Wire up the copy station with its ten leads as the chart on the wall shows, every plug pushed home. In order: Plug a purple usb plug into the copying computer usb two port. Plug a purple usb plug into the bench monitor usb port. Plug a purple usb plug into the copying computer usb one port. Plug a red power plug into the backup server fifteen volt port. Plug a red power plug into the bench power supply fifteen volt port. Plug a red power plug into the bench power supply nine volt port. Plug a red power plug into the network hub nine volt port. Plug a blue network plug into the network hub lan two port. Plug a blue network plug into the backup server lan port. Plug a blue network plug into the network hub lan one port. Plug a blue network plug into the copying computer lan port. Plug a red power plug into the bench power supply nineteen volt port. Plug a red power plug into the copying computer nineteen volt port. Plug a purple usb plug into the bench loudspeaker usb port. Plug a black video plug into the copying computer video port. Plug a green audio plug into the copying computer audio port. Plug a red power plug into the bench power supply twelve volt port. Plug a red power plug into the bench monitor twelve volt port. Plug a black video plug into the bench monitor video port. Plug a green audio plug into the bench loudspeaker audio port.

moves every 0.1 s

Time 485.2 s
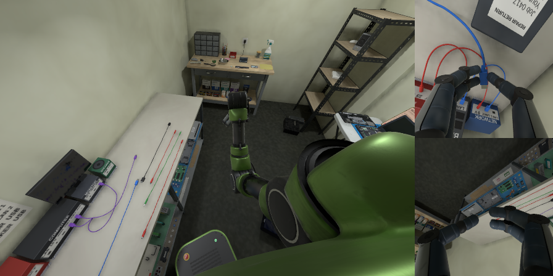C551 R533640394478596520431500427016t500483630i512516631m488516631e541647310 L348696166493600499516500401010t500514645i512486647m488487646e429659213 E476550

B454533500
B460529500
B467524501
B474519501
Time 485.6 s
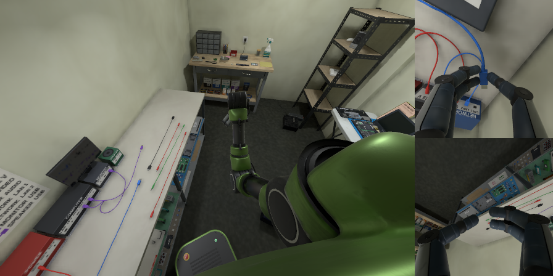C551 R533640395478595520431500427016t500483630i512516631m488516631e540647309 L348696166493600499516500401010t500514645i512486647m488487646e429659211 E476550

B481513500
B489507500
hold
hold
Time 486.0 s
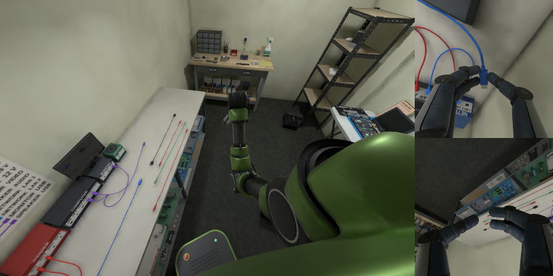C551 R533640395478595520431500427016t500483630i512516631m488516631e541647311 L348696166493600499516500401010t500514645i512486647m488487646e429659213 E476550

hold
hold
hold
hold
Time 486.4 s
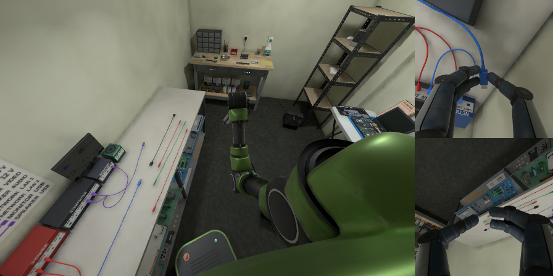C551 R533640394478596520431500427016t500483630i512516631m488516631e541647309 L348696165493600499516500401010t500514645i512486647m488487646e429658211 E476550

hold
hold
hold
hold
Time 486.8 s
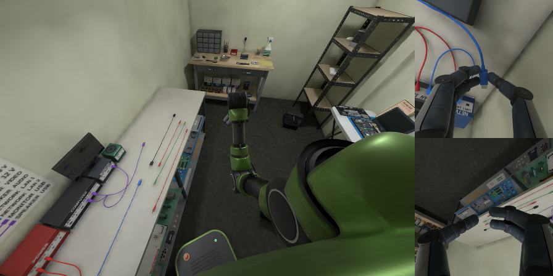C551 R533640394478596520431500427016t500483630i512516631m488516631e541647309 L348696166493600499516500401010t500514645i512486647m488487646e429658212 E476550

hold
hold
L492501498501505500500
L481503498501510500500
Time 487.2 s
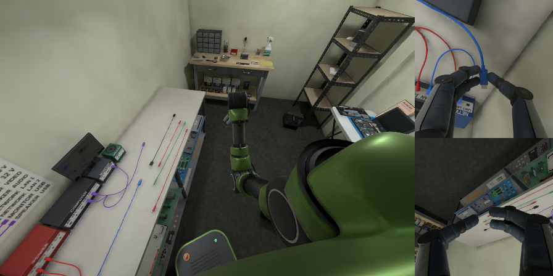C551 R533640394478596520431500427016t500483630i512516631m488516631e541647309 L348696166493600499515500401010t500514645i512486647m488487646e429658212 E476550

L466505497502517500500
L453507497503523500500
L440509496502527501500i500508496m500507497
L433512496502529502500t500491497i500509496m500508497
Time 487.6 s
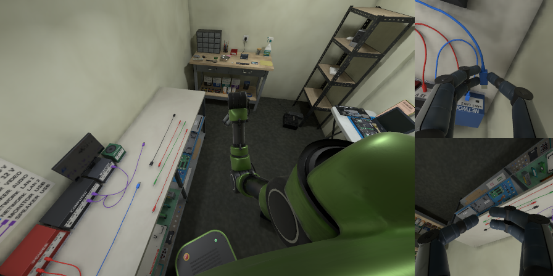C551 R532640394478596520431500427016t500483630i512516631m488516631e540647309 L337698165493600503497502400010t500514645i512486647m488487646e420656209 E476550

L432520498501526502500t500490496i500510496m500509496
L437529500501521502500t500489496i500510496
L449535504500513502500m500509496
L461536506500507502500
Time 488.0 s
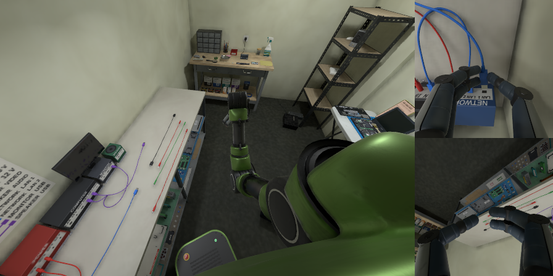C551 R533640394478596520431500427016t500483630i512516631m488516631e541647309 L314707165494600506468504405010t500514645i512486646m488488646e405650205 E476550

L473529507
L481520505
L490510503
hold
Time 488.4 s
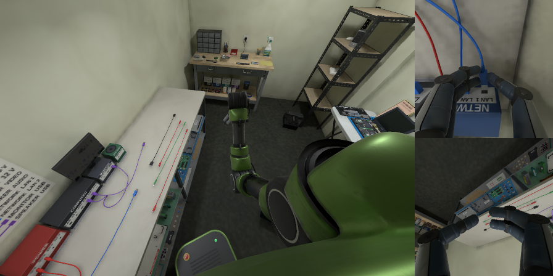C551 R533640394478596520431500427016t500483630i512516631m488516631e541647309 L306714167493600506466503406009t500513645i512486646m488488646e398646204 E476550

Lt500493497i500507497m500506498
hold
hold
L499499500499501499500
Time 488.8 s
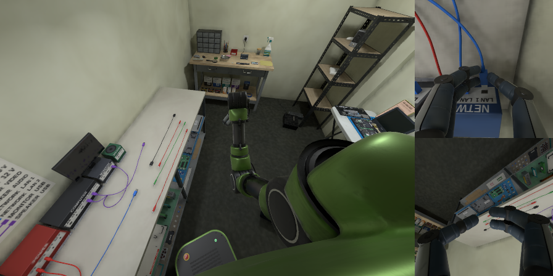C551 R533640394478596520431500427016t500483630i512516631m488516631e541647309 L305715167493600506466503406010t500514645i512486646m488488646e398646204 E476550

L496499501498502498500
L495498501
L495499501
L495499501
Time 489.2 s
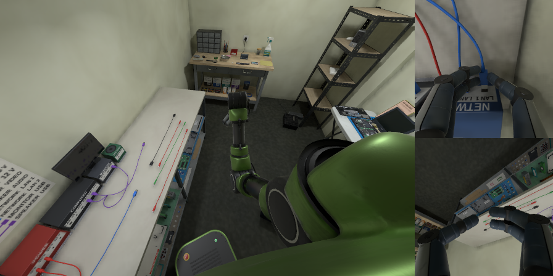C551 R533640394478596520431500427016t500483630i512516631m488516631e541647309 L304715167495600504464502407010t500514645i512486646m488488646e396644204 E476550

L495499501
L495498501
L496499501
L496499501
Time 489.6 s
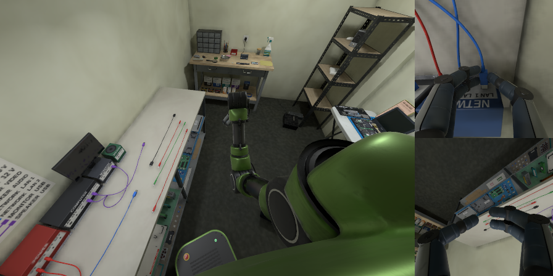C551 R533640394478596520431500427016t500483630i512516631m488516631e541647309 L302715168495600504464502407010t500514645i512486646m488488646e393643204 E476550

L496499501500500500500
Lt500492497i500508497m500507497
L497499500t500490497i500510497m500508497
Lt500489496i500511496m500509496
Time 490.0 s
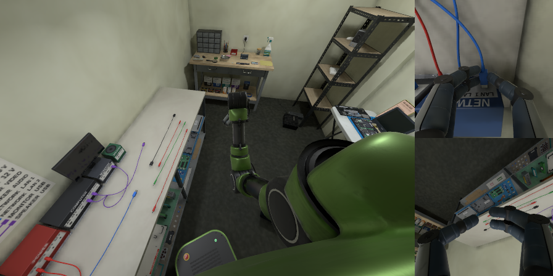C551 R532640394478596520431500427016t500483630i512516631m488516631e540647309 L301715168495600504464502407010t500514645i512486646m488488646e392642203 E476550

hold
hold
hold
L498498500500500501500t500487494i500512495m500511496
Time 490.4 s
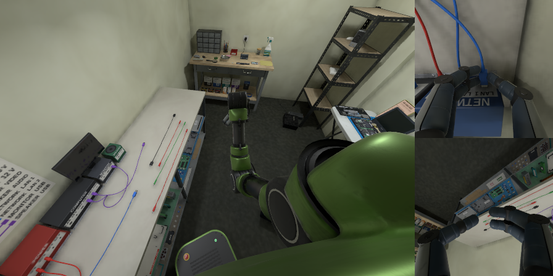C551 R533640394478596520431500427016t500483630i512516631m488516631e541647309 L301715168495600504464502407010t500513645i512486646m488488646e392642203 E476550

L496499501500499502500t500484493i500515494m500513495
L494499501
L493499501t500484493m500514494
L491499501
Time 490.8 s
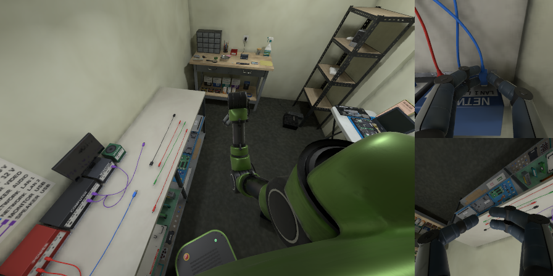C551 R532640394478596520431500427016t500483630i512516631m488516631e540647309 L300715168494600504465502406009t500513645i512486646m488488646e391641204 E476550

L490499502
L489498502
L488498502
L491499501
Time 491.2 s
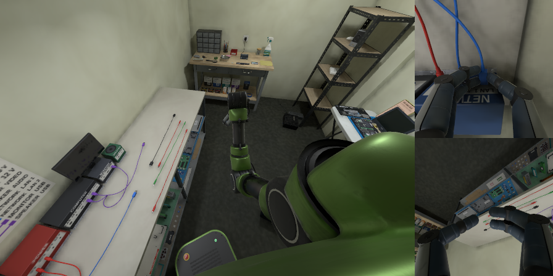C551 R532640394478596520431500427016t500483630i512516631m488516631e540647309 L298715169495600504465502406009t500513645i512486646m488488646e388640203 E476550

Lt500483492i500514495
L496499500
L499499500
L500499500501500502500
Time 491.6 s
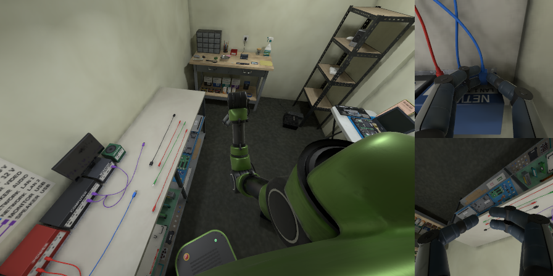C551 R532640394478595520431500427016t500483630i512516631m488516631e540647310 L298715169494600504465502406009t500513644i512486646m488488646e389640204 E476550

hold
L499499500
hold
hold
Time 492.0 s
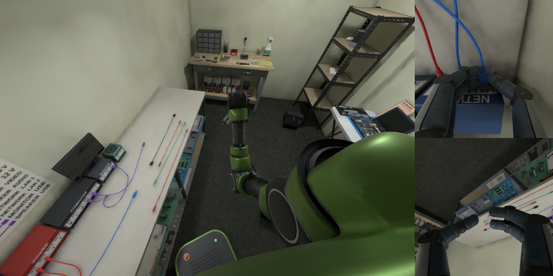C551 R532640394478596520431500427016t500483630i512516631m488516631e541647310 L299715168494600505465502406009t500513644i512486646m488488646e390641204 E476550

L499499500t500491496i500507497m500507497
Lt500499500i500500501m500501500
L500499500t500502500i500498500m500499500
Lt500503500i500497500m500497500
L501499499t500503500i500497500m500497500
L501498499i500498500
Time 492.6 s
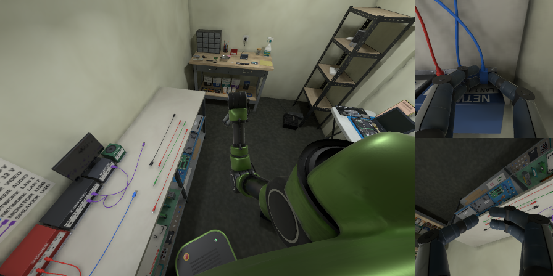C551 R533640394478596520431500427016t500483630i512516631m488516631e541647309 L299715168493600505465502406015t500516645i512483647m488485646e391641203 E476550

L501491499m500498500
L500481499
L502466499
L504454500
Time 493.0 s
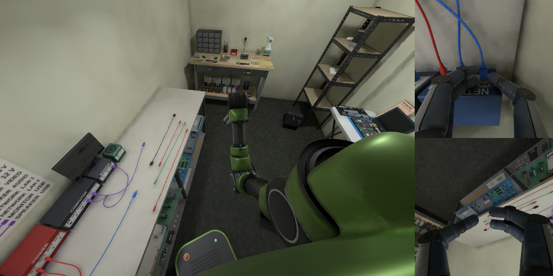C551 R533640394478596520431500427016t500483630i512516631m488516631e541647309 L299711168493600505465502406018t500517645i512482647m488483646e392642204 E476550

L509445509500502500500i500501500
L511443522499505500500t500501500m500499500
L511451542499509500500t500502500i500500499
L508462559500512499500i500499500
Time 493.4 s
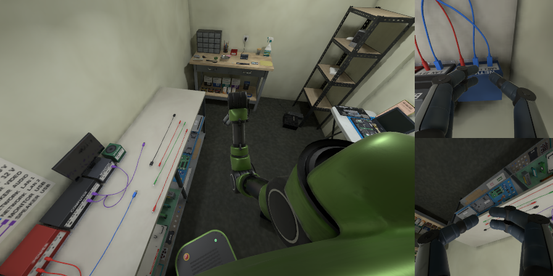C551 R533640394478596520431500427016t500483630i512516631m488516631e541647309 L301695172493600504463501407018t500517645i512482647m488483646e396645207 E476550

L508472572500514499500m500499500
L508478577500514499500
L511482578500515500500
L514483577500515500500
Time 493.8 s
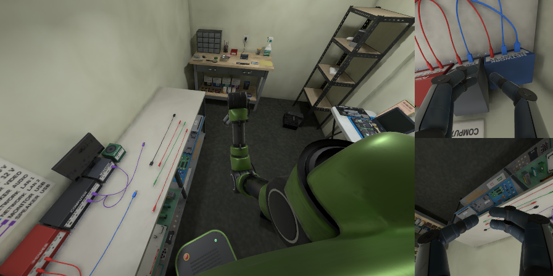C551 R533640394478596520431500427016t500483630i512516631m488516631e541647309 L304685197494600504447500415020t500519645i512482647m488482646e401648215 E476550

L518484577500516500500
L521485576500516500500
L525486575501516500500
L527488574501516500500
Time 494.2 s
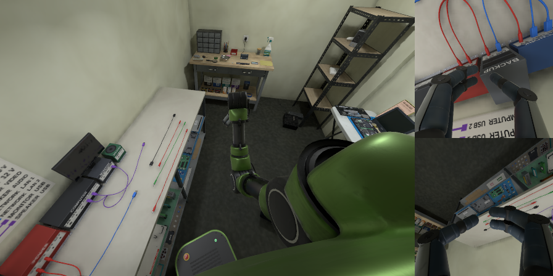C551 R533640394478596520431500427016t500483630i512516631m488516631e541647309 L309681222494600505433500426020t500519645i512482647m488482646e406651222 E476550

L531490574501516500500
L533492573500517500500
L537493571500517500500
L539495570501518499500
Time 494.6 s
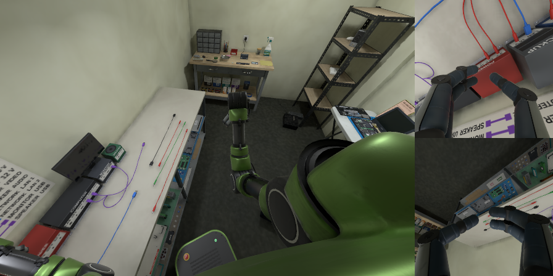C551 R533640394478596520431500427016t500483630i512516631m488516631e541647309 L318678243495600506422499437020t500519645i512482647m488482646e413654228 E476550

L542498568501518499500
L543500567501518500500
L546503566501519500500
L547505565501519500500
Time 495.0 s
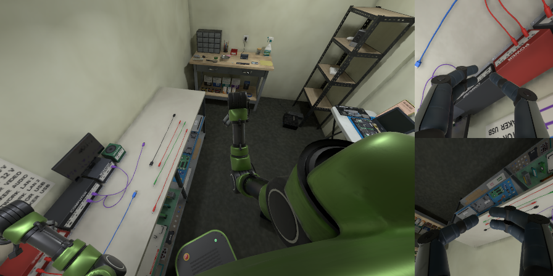C551 R533640394478596520431500427016t500483630i512516631m488516631e541647309 L333678268496600507410499456020t500519645i512482647m488482646e420655232 E476550

L550508563500519500500
L551511561500519500500
L553514558500519500500
L554516556501520499500
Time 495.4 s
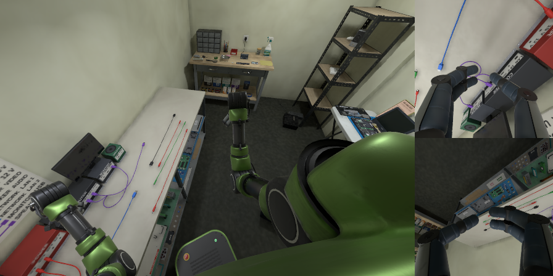C551 R533640394478596520431500427016t500483630i512516631m488516631e541647309 L349681289497600507403499477020t500519645i512482647m488482646e427657234 E476550

L556519553501520499500
L558521550501520499500
L560524547501519500500
L560525542501518500500
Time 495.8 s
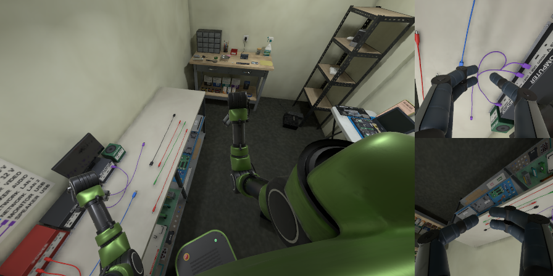C551 R533640394478596520431500427016t500483630i512516631m488516631e541647309 L367688306499600507400499499020t500519645i512482647m488482646e433658234 E476550

L555527535501517500500
L547527527501514500500
L533526517501510499500
L521521509501506499500
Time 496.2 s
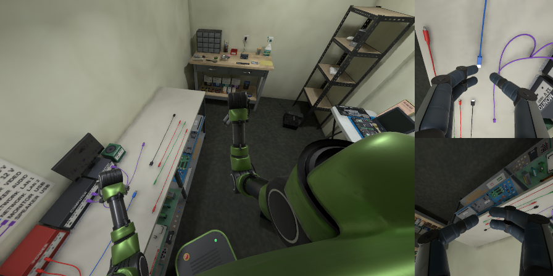C551 R533640394478596520431500427016t500483630i512516631m488516631e540647309 L383697316500600507401499515020t500519645i512482647m488482646e438658233 E476550

L510514504
hold
hold
hold
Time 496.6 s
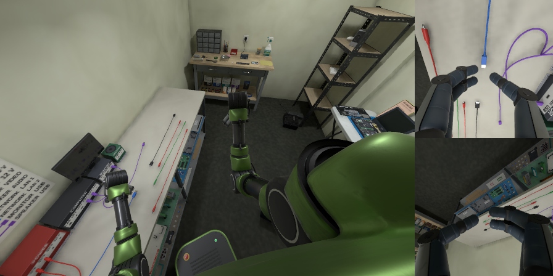C551 R533640394478596520431500427016t500483630i512516631m488516631e541647309 L386700317501600508402499518020t500519645i512482647m488482646e439659232 E476550

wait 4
L500499498
hold
hold
hold
L499510500t500502500i500498500m500498500
L499521501
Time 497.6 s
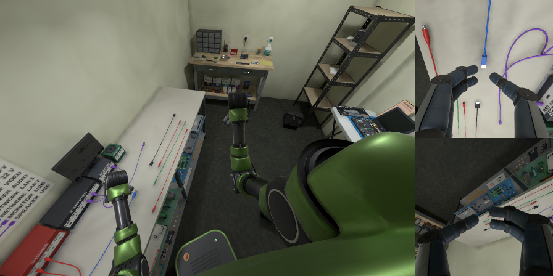C551 R533640394478596520431500427016t500483630i512516631m488516631e540647309 L386701317501600508402499518021t500519645i512481647m488482646e439659232 E476550

L499535501500499500500
L499542501
L499544500
L500540499500500500500
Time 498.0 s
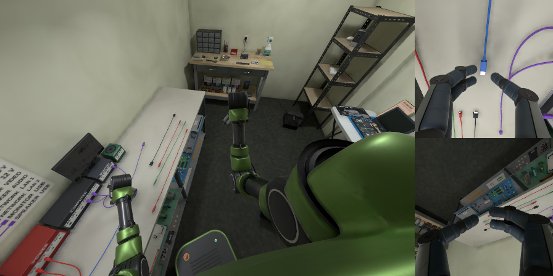C551 R533640394478596520431500427016t500483630i512516631m488516631e540647309 L386713318501600508401500517024t500521645i512480647m488480646e439659232 E476550

L500532499
L500524499
L500515499
L500509499
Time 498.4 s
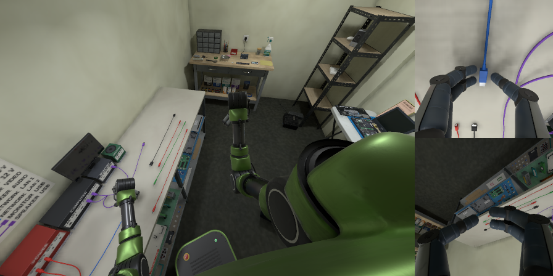C551 R533640394478596520431500427016t500483630i512516631m488516631e540647309 L386722318501600507401500517024t500521645i512480647m488480646e439659232 E476550

hold
hold
hold
L500500500t500497500i500504500m500504500
L500501500t500496500i500505500
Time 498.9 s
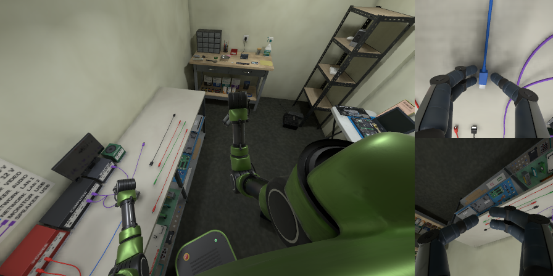C551 R533640394478596520431500427016t500483630i512516631m488516631e540647309 L385723318501600508401500517023t500521645i512480646m488480646e438659232 E476550

Lm500505500
Lt500496500i500505500m500505500
Lt500496500i500504500m500505500
Lt500496500i500504500m500505500
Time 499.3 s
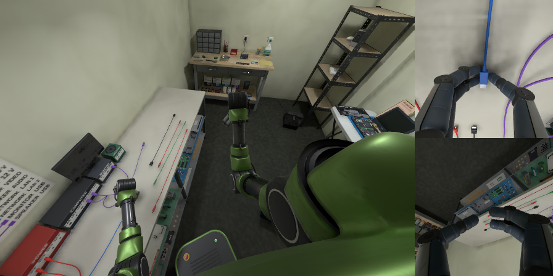C551 R532640394478596520431500427016t500483630i512516631m488516631e540647309 L385723318501600508401500517013t500516645i512486646m488486647e438659233 E476550

Lt500501500i500504500m500501500
Lt500498499i500502499m500502499
L500501499t500493497i500505498m500506497
Lt500487495i500507497m500509496
Lt500487495i500508497
Lm500509497
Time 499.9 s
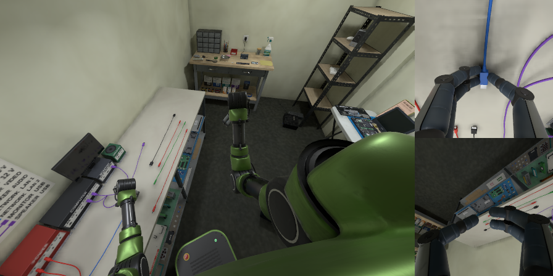C551 R533640394478596520431500427016t500483630i512516631m488516631e540647309 L386724318501600507401500517010t500514645i512487646m488487646e438659233 E476550

Lt500489496
hold
hold
L499491498500498500500
L497480497500496500500
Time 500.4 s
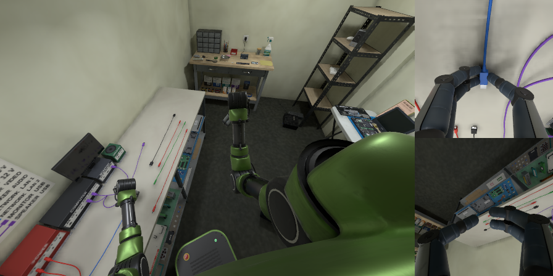C551 R533640394478596520431500427016t500483630i512516631m488516631e540647309 L386723318501600507401500517010t500514645i512487646m488487646e438659232 E476550

L491465492500489500500t500492497i500507498m500508497
L485456486500481499500t500494497i500506498m500506497
L477455479500472499500
L471459473501465499500t500492497i500507497m500507497
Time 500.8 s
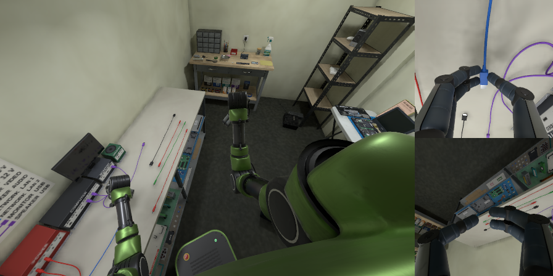C551 R533640394478596520431500427016t500483630i512516631m488516631e540647309 L382713315500600508400500503010t500514644i512486646m488487646e438658233 E476550

L465468469501461498500t500490496i500508497m500508497
L460476465501460498500t500489496i500509497m500509497
L456483462501459498500
L454487460501459499500
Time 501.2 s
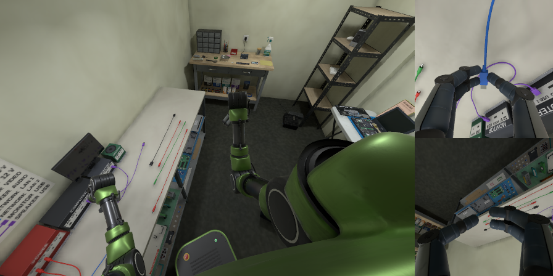C551 R533640394478596520431500427016t500483630i512516631m488516631e540647309 L369702304499600509410503457010t500514644i512487646m488487646e434658235 E476550

L453491457500459499500t500490496
L453494454500459500500
L452497451500459500500
L451501450499460501500t500492497i500508497m500508497
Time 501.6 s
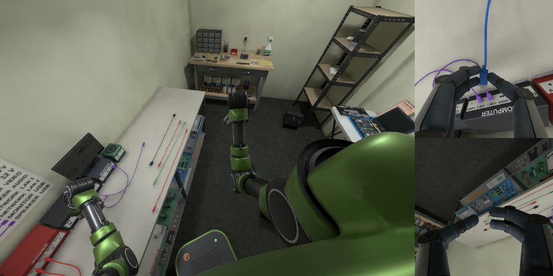C551 R533640394478596520431500427016t500483630i512516631m488516631e541647309 L354700290495599509438504421010t500514644i512487646m488487646e427656237 E476550

L449511453498463501500t500491497i500509497m500509497
L448522460498469501500t500494498i500506498m500506498
L453533474498479500500t500492497i500507497m500507497
L460537488t500491497i500508497m500508497
